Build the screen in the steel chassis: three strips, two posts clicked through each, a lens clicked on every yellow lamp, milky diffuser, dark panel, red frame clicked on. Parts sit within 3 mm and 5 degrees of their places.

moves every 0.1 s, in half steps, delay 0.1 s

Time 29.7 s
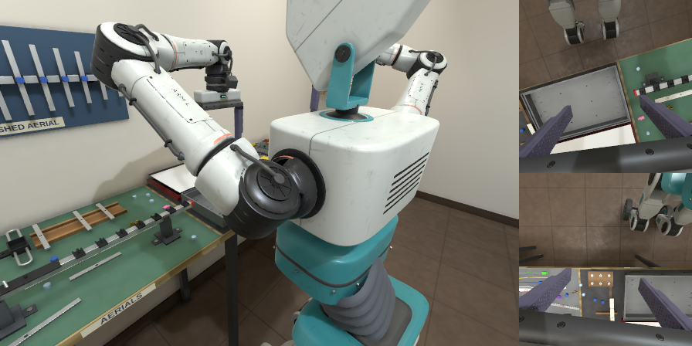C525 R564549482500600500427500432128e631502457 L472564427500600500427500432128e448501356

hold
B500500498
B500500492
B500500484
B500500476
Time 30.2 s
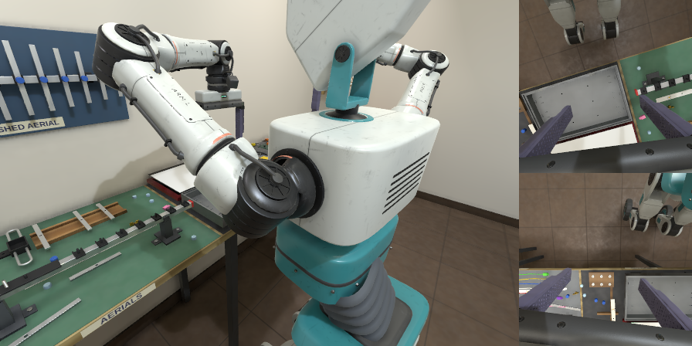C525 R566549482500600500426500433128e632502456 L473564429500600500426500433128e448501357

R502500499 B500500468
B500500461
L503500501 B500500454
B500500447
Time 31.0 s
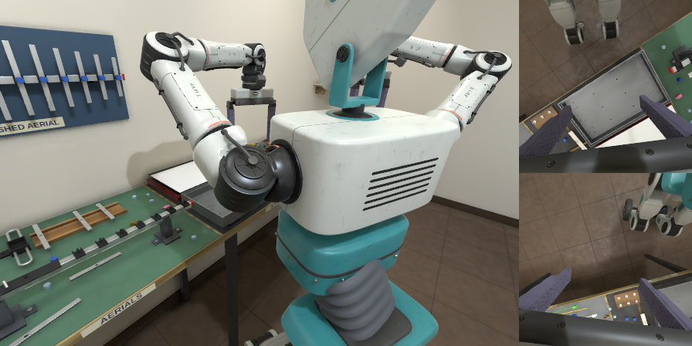C525 R602549474500600500410500457128e657502432 L498564449500600500410500457128e452501386

B500500424
B500500422
R499500498 B500500420
B500500418
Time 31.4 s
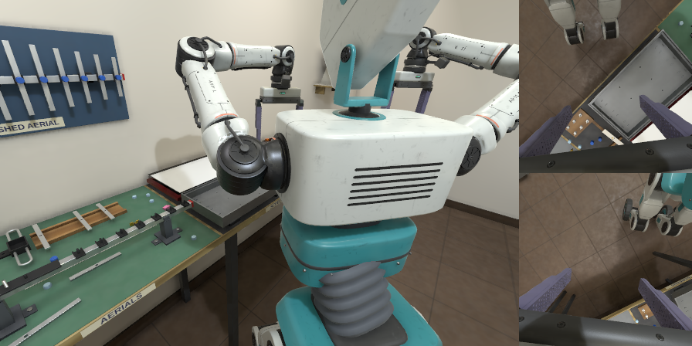C525 R628549460500600500402500480128e672502407 L522564460500600500402500480128e462501409

B500500418
B500500419
L500500500 B500500421
B500500422
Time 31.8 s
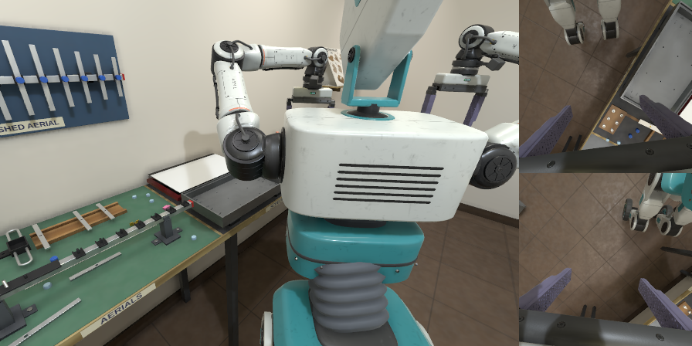C525 R652549438500600500400500505128e681502376 L549564465500600500400500505128e479501431

B500500425
B500500429
R500500500 B500500433
B500500438
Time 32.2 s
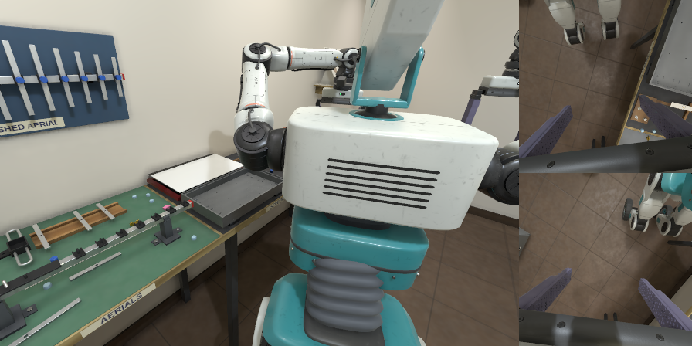C525 R668549414500600500404500527128e682502347 L574564464500600500404500527128e498501447

B500500444
B500500450
B500500456
B500500463
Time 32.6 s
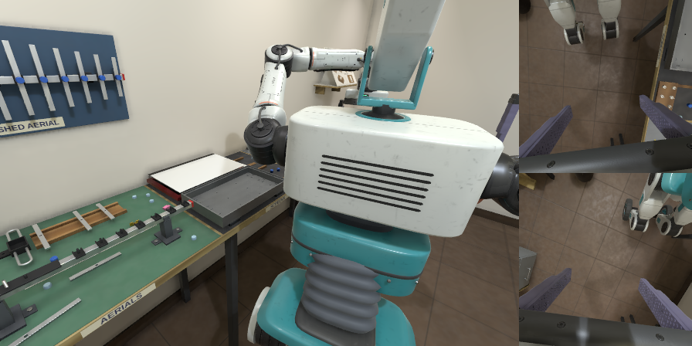C525 R677549393500600500410500544128e678502321 L593564459500600500410500544128e519501457

R499500503 B500500471
L498500501 B500500479
B500500487
L499500503 B501500494
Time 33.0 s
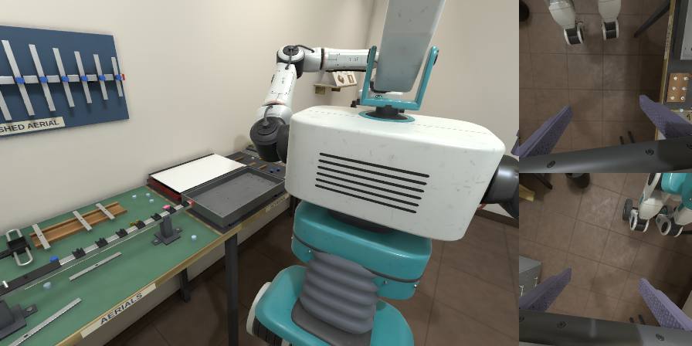C525 R679549385500600500414500551128e675502313 L600564456500600500414500550128e525501459

R501500502 B507500499
B519500500
B533500500
B546500500
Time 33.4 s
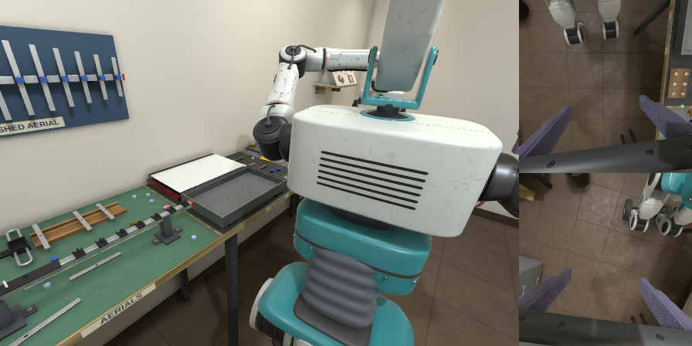C525 R682548389500600500414500551128e676502316 L603564461500600500414500551128e527501462

B555500500
B559500499
B558500499
B554500499
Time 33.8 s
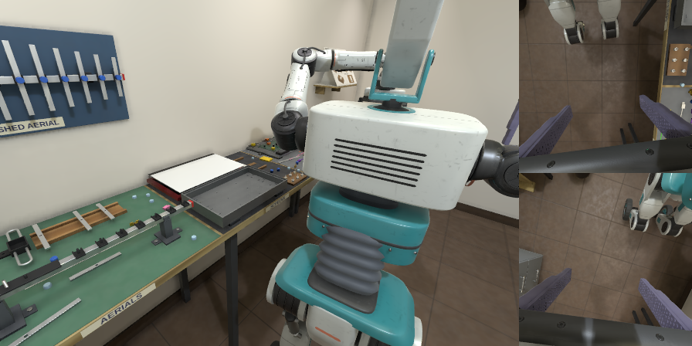C525 R696549413500600500414500551128e691502341 L617564485500600500414500551128e542501488

B547500500
B536500500
B522500500
hold
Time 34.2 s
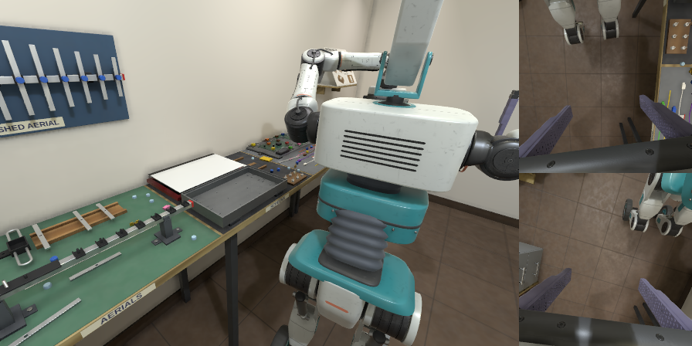C525 R705549427500600500414500551128e700502355 L626564499500600500414500551128e551501502

B500500504
B500500511
B503500518
B506500525
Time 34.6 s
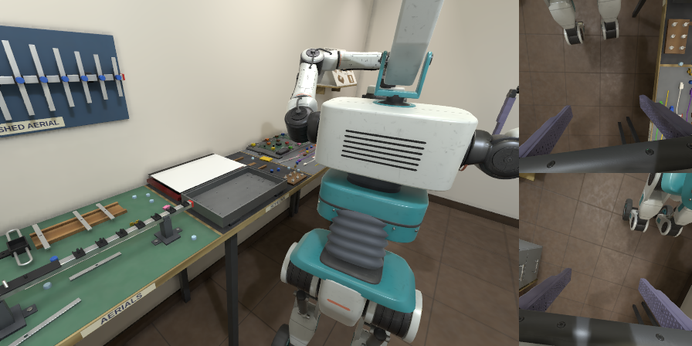C525 R704549430500600500413500549128e700502357 L624564500500600500413500549128e549501502

L498500501 B507500533
R498500501 B508500540
B509500545
R499500503 B510501551
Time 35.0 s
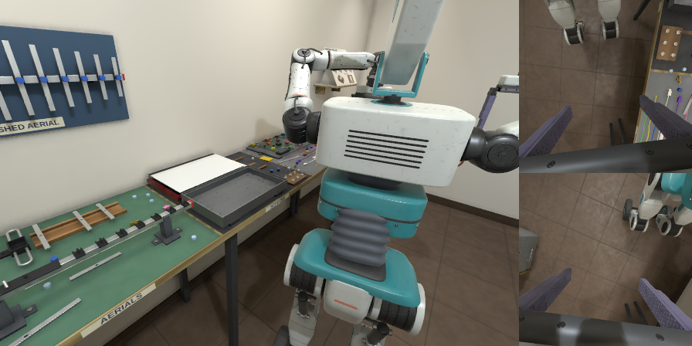C525 R701549445500600500408500539128e705502371 L614564506500600500408500539128e541501500

B511501557
L498500501 B512501562
B513500567
B514501571
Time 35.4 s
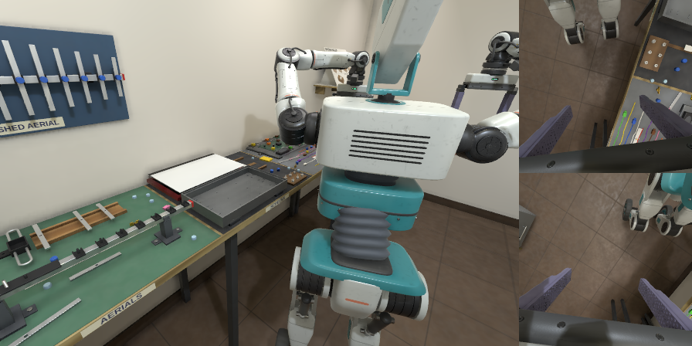C525 R693549471500600500403500522128e710501397 L596564515500600500402500522128e525501496

B514501574
L498500501 B514501577
B515501580
B516501581
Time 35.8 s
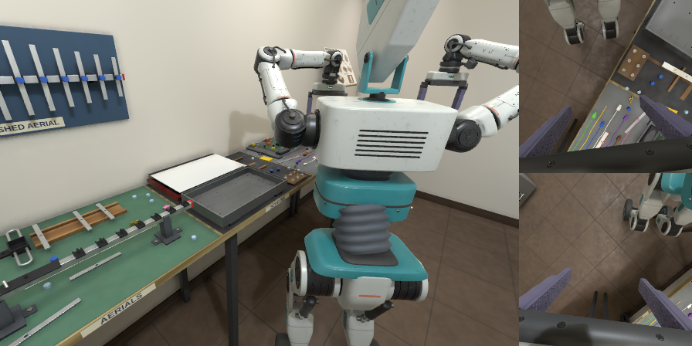C525 R673549504500600500400500496128e708501441 L567564522500600500400500496128e503501484

R499500503 B516501582
B515501582
B515501582
B515502581
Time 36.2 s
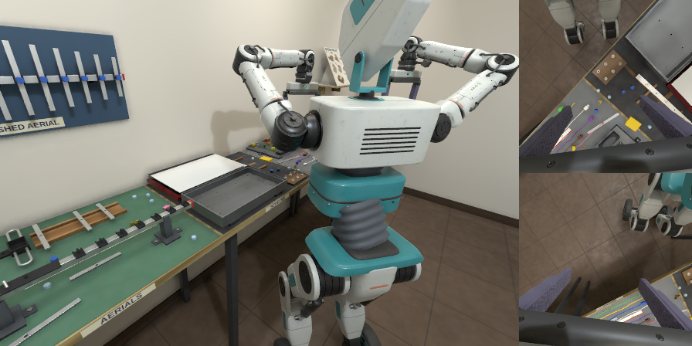C525 R649549528500600500403500474128e699501469 L543564521500600500403500474128e490501472

B515502580
B515501578
B515500575
B514501571
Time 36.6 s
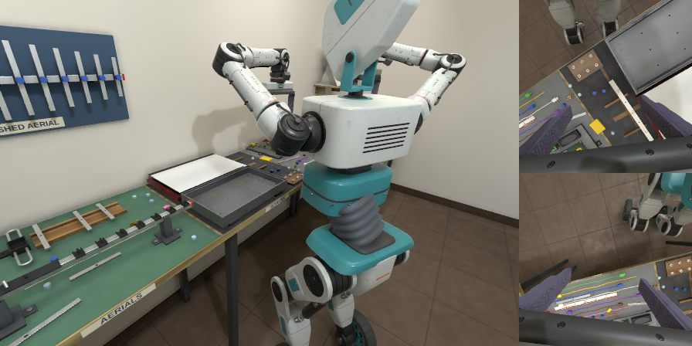C525 R618549547500600500413500451128e681501502 L517564514500600500413500451128e477501453

B513501567
B512501563
B511500558
R502500499 B509500552
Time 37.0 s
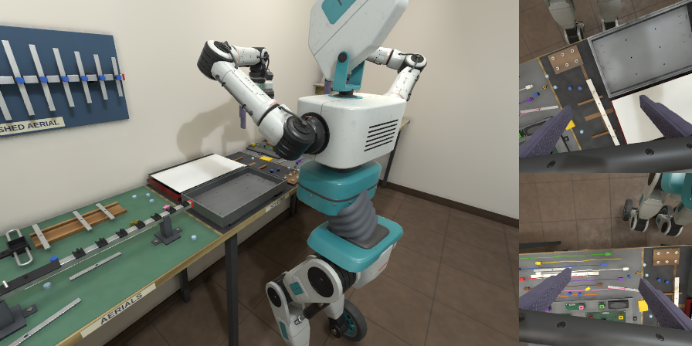C525 R587549557500600500426500433128e654501530 L495564503500600500426500433128e469501432

B508501546
L502500499 B508501540
B507500534
R503500501 B505500527
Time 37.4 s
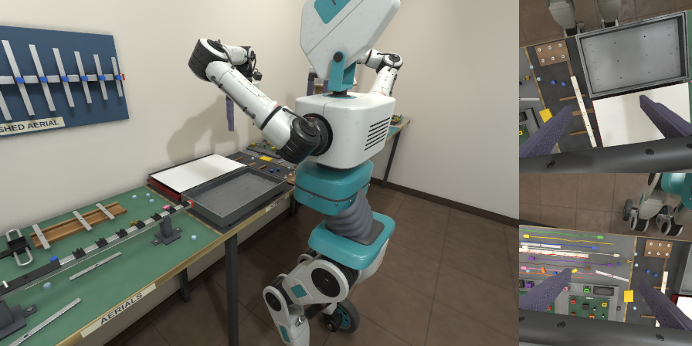C525 R570549559500600500434500425128e642501539 L485564495500600500434500425128e468501423

B503500519
R502500499 B502500512
L501500502
hold
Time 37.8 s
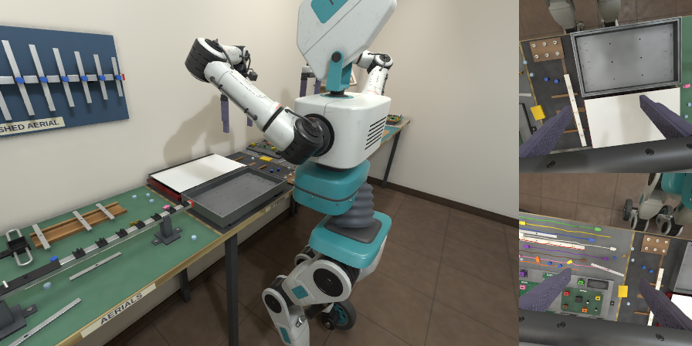C525 R563549560500600500438500422128e634502545 L481564491500600500438500422128e467501417

R502500499
hold
hold
hold
R507514521500510500460 L483508480500492500460
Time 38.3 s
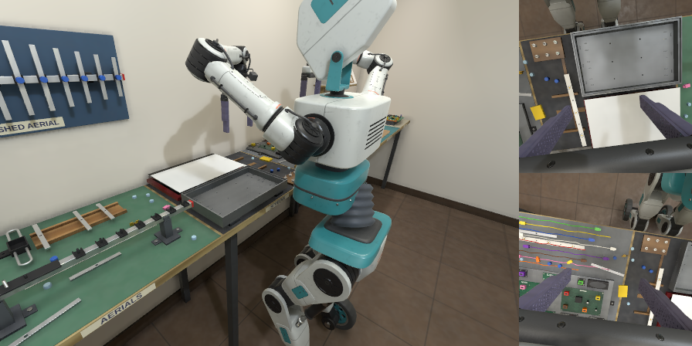C525 R563549560500600500438500422128e634502545 L481564491500600500438500422128e467501418

R516528543500522500460 L466518456500484500460
R519538555500530500460 L449526438500478500460
R522540558500534500500 L442530428500472500460e474514422
R525542559502536499500 L438532423500468500460e479514419
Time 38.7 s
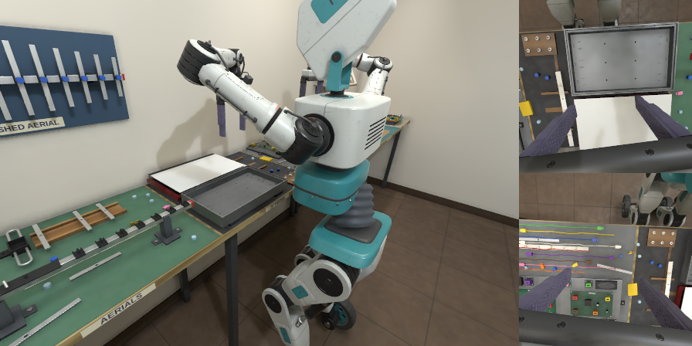C525 R566555569500600499425499434118e636507547 L472568481500600500449500414090e462504404

R526544557502536499460 L438532421500468500460e483520419
R525546555502536499460 L438532421500470500460e486524423
R526546557502536499460 L436530421498470501460e490526426
R529546554500536500478 L436530421498468501462e495528428
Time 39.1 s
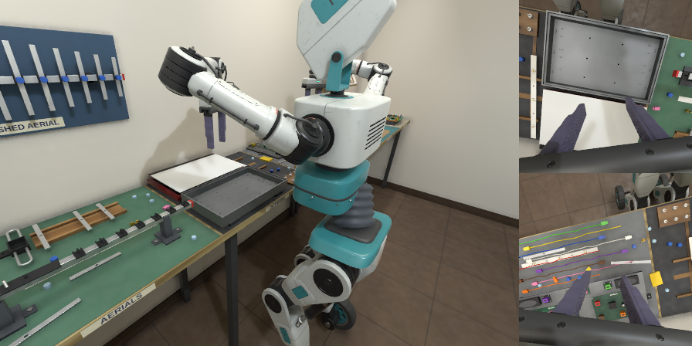C525 R571564580500600500411500454048e638512549 L460575466500600501468501405064e459508390

R531548551500536500500 L438532421498468501500e500528431
R530548549502536499500 L438532423498468501500
R531550547502536499500 L438532423500470500500
R533552544502536499500 L436534421500470500500
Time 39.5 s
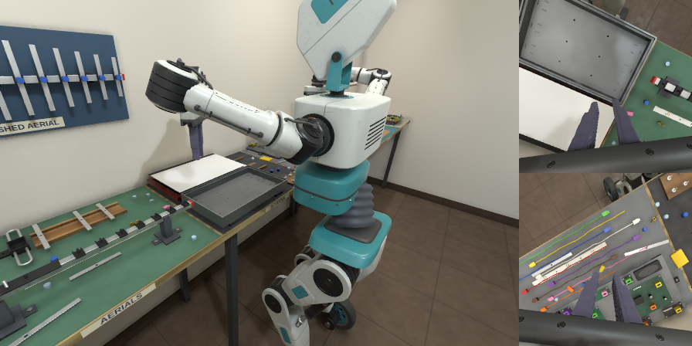C525 R578574591500600499402500480026e640518550 L446581449500600500492500400026e458514374

R536552541502536499500 L436534421498468501500
R537554539500536500500 L438532423498468501500e511528453
R538556536500536500500 L438532423498468501500e514524456
R539558532502536499500 L437532423498470501500e511534461
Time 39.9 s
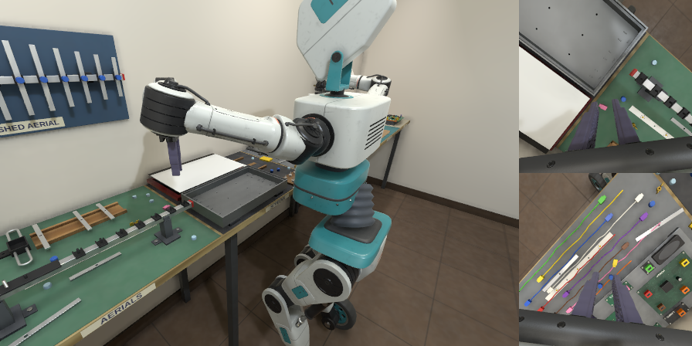C525 R587588601500600499401500512026e643527552 L431590430500600500519500402026e461524359

R542556527502536499500 L437534423500470500500e510542464
R543556524500534500500e517578501 L438534423501468502500
R544558520500534500500e513606500 L438532423499468503500
R544562514501536497500e505622494 L437534423498468501500
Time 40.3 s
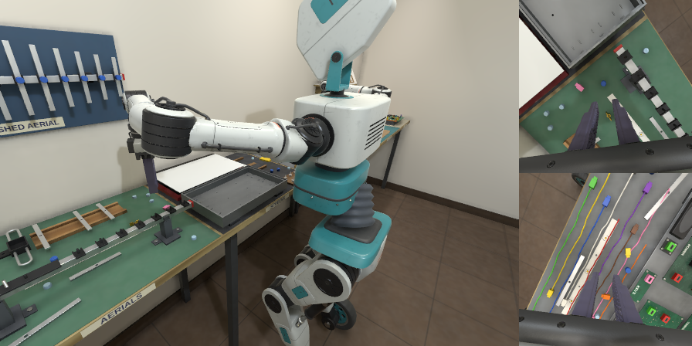C525 R595599607499600500406499535026e646538552 L418596415501600501539501408026e462530353

R547560509501536497500 L437536423498468501500
R541552504499532498500 L437534423499470503500
R538544501499526498500e513534481 L438536423499470503500
R521524500e513508488 L439538425500468500500
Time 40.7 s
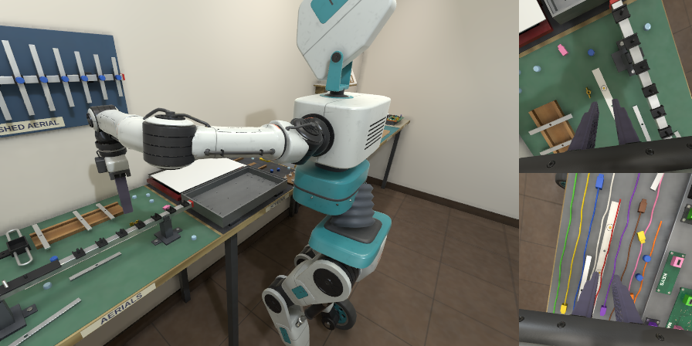C525 R606613609499600499420500560026e648562548 L403605395500600500562500422026e463534351

R506508500 L442538428500470500500
R500500500 L454536445499478503500
L470534465499486503500
R500500500500502500500 L487520485
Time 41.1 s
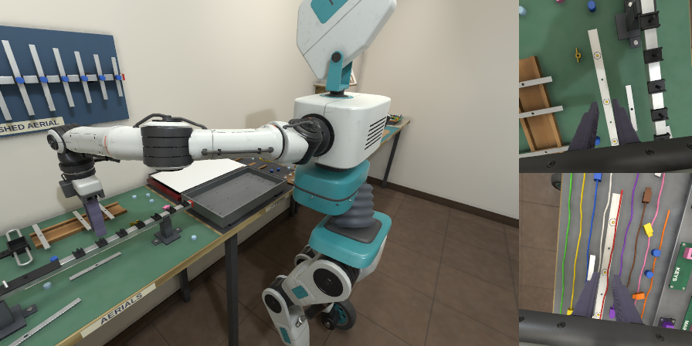C525 R607615609500600500422500563026e649562548 L392612382501600500576500435026e461536354

L494506495
R500500500500500500500
hold
hold
hold
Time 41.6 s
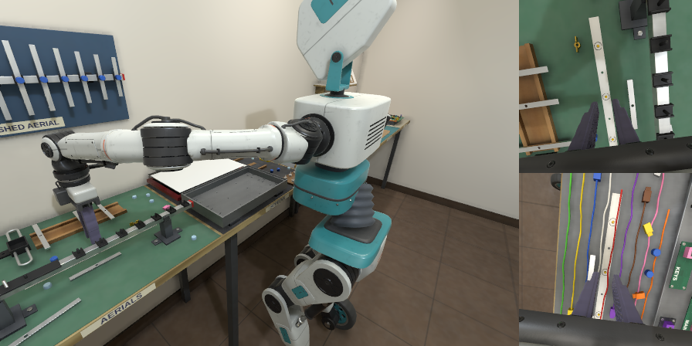C525 R607615609500600500422500563026e649562548 L390615380500600500577500437026e460537355

L505526503
L508550504
L507554502
L503542501
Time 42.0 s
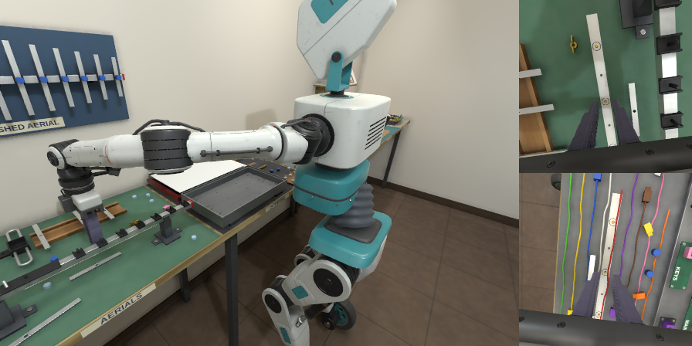C525 R607615609500600500422500563026e649562548 L391622381500600500577500437026e460538355

L501522502
hold
L498500501500498500474
hold
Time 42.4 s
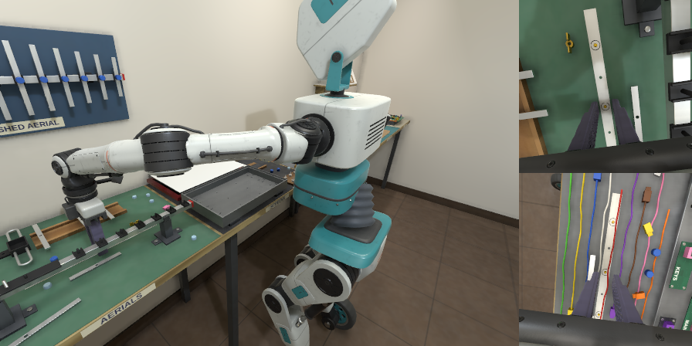C525 R608615609500600500422500563026e649562548 L392626381500600500577500437026e460540355

L500500500500500500500
hold
L500496500
L503472501
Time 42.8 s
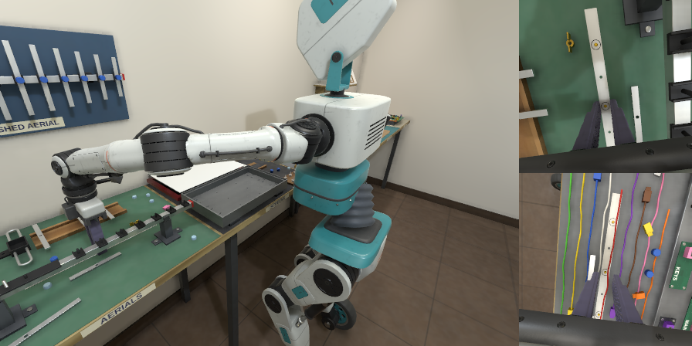C525 R607615609500600500422500563026e649562548 L391626381500600500578500437018e460540355

L507448508
L524440530
L542446554
L553460571
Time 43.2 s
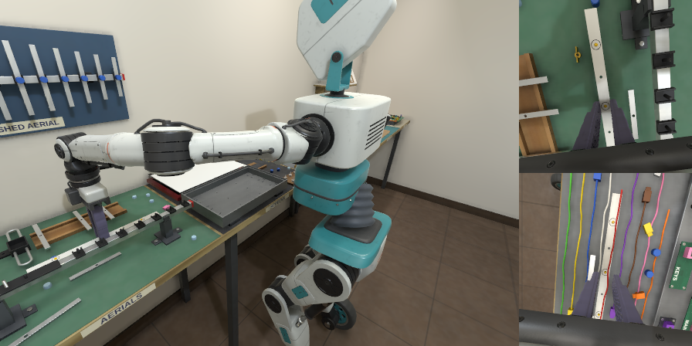C525 R608615609500600500422500563026e649562548 L395615386500600500578500437018e462538353

L560472580
L563478581
L565480582
L567482580
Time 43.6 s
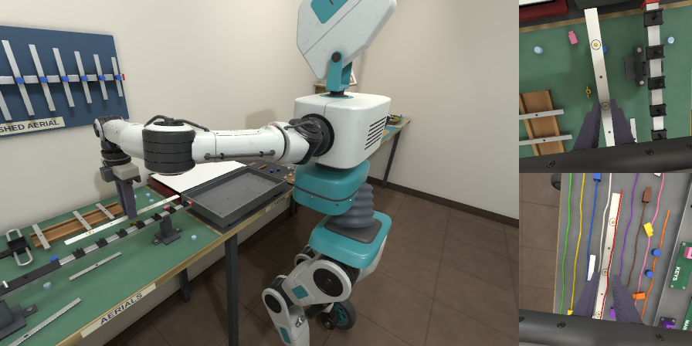C525 R608615609500600500422500563026e649562548 L410609405499600499578500437018e463536351

L568480577
L572480576e493480517
L575482573
L578482570
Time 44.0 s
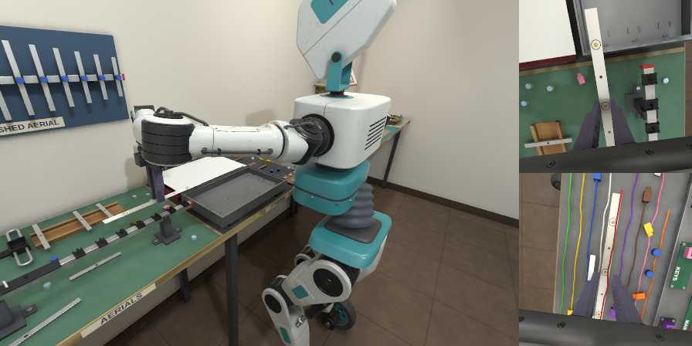C525 R608615609500600500422500563026e649562548 L424605420499600499578500437018e461533354

L579482566
L580482563
L582482563e488474535
L585484559e488472541
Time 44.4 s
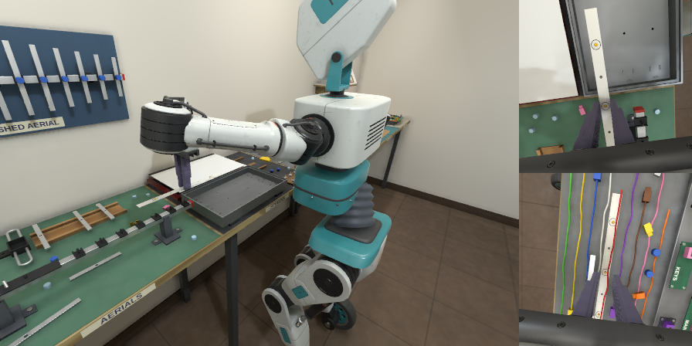C525 R607615609500600500422500563026e649562548 L442601434500600499578500437018e459529360

L587484559e489470545
L587482557e489470552
L587482557e491468557
L587484557e493468565
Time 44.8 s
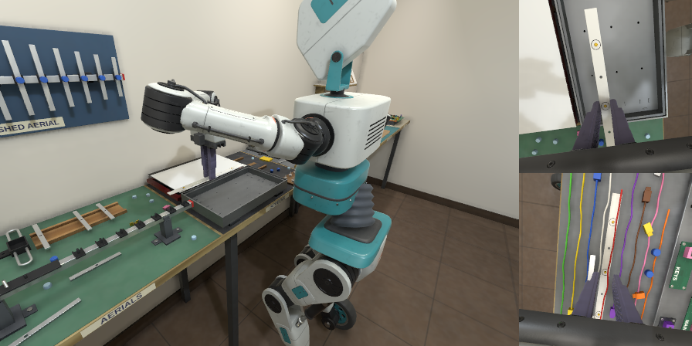C525 R607615609500600500422500563026e649562548 L461597447499600499578500437018e456523371

L584488556e497470570
L576512548e496482568
L562542539e492498563
L537574526e488520550
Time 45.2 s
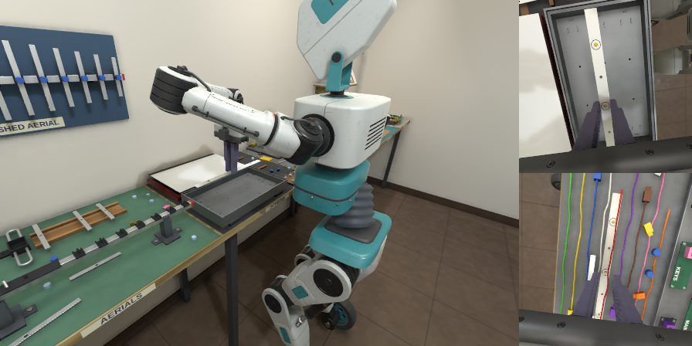C525 R608615609500600500422500563026e649562548 L479598458499600499578500437018e455516386

L516592512e485536534
L505584503e488536521
L501562502e491526513
L500532500
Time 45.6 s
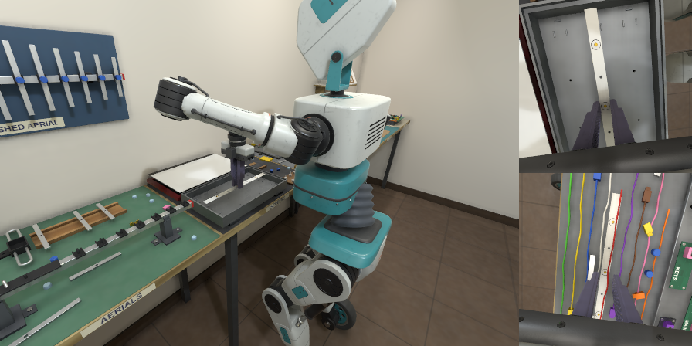C525 R607615609500600500422500563026e649562548 L482615460500600499578499437018e453522396

L500510500
hold
hold
L499504498
L499510498
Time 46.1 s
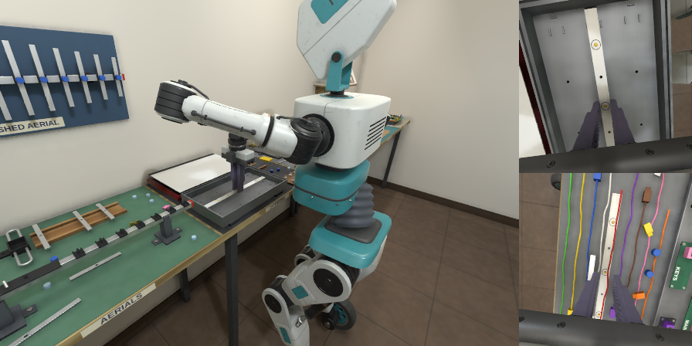C525 R608615609500600500422500563026e649562548 L482618460500600500578500437018e452524397

L499512498
L499510498
L500506500
L500506500
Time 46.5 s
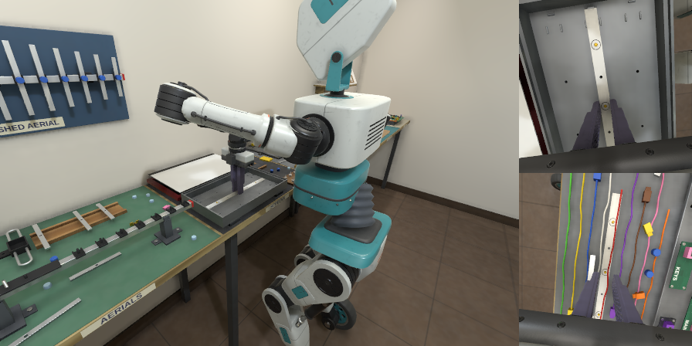C525 R607615609500600500422500563026e649562548 L482620460500600500578500437018e452525397

hold
hold
L501506497
L503506497
hold
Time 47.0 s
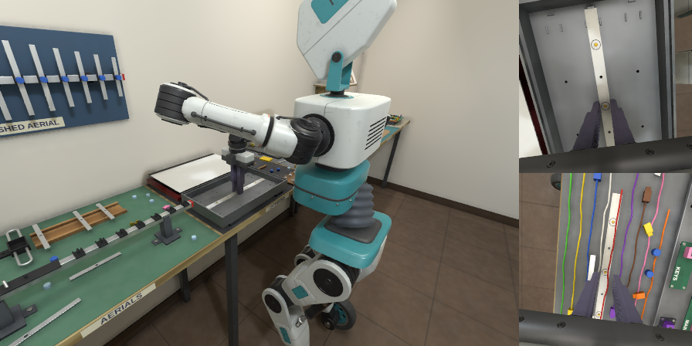C525 R608615609500600500422500563026e649562548 L482620460499600500578501437018e452525397

hold
hold
L505506496
L506506494
hold
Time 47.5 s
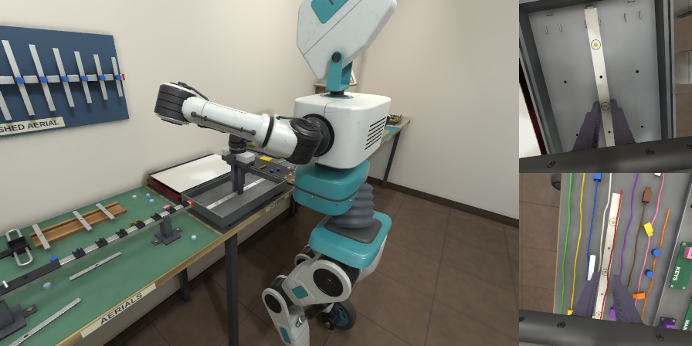C525 R608615609500600500422500563026e649562548 L483621460499600500578501437018e452525397

L505502496
hold
hold
R500526500 L503502497499500498510
R500550500 L502502499499500498507
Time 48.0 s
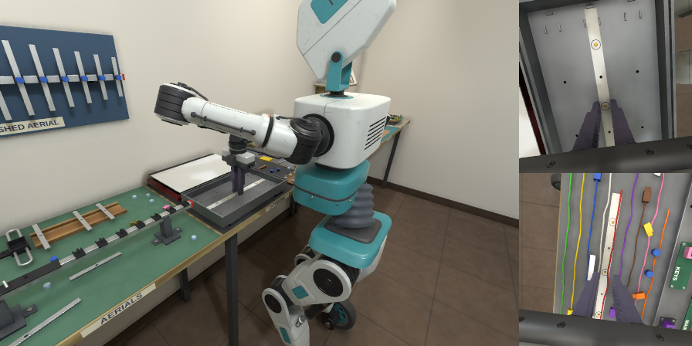C525 R607615609500600500422500563026e649562548 L482621460499600500578501437018e452525397

R502554499
R500542500
R500524500
hold
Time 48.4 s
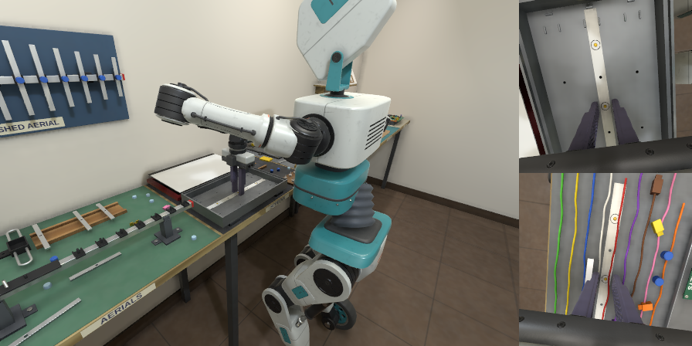C525 R608626609500600500422500563026e649565547 L483621460500600500578500437025e452526397

R500502500502500499474
hold
hold
hold
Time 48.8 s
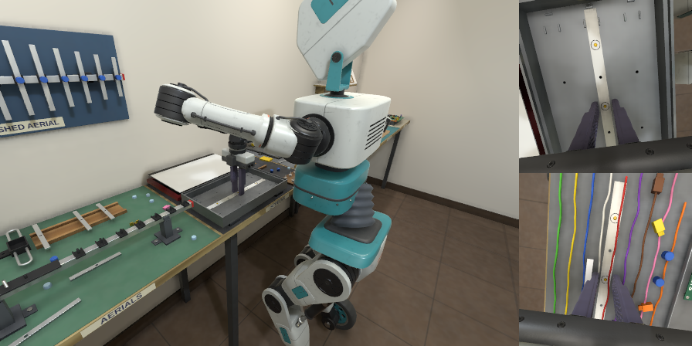C525 R608626609500600500422500563026e649566546 L483621460500600500578500437025e452526397

hold
hold
hold
Re496512499
Re489524499
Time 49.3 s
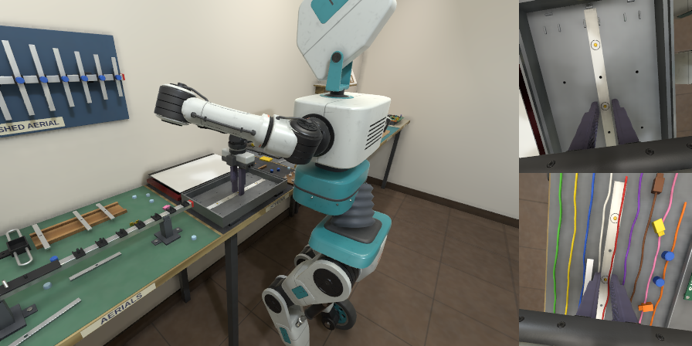C525 R608626609500600500422500563019e649567546 L483621460500600500578500437025e452526397

R500500500e487530498
R499482498e496506501
R496454495e506474506
R482440476
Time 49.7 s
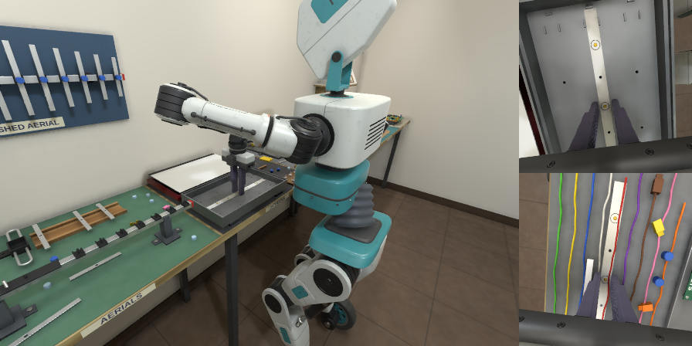C525 R607625609500600500422500563019e648570546 L483621460500600500578500437025e452526397

R463444449 L498500501
R448460426498500501500 L498496501
R442474413 L498492501
R439482410 L494478500502498499500
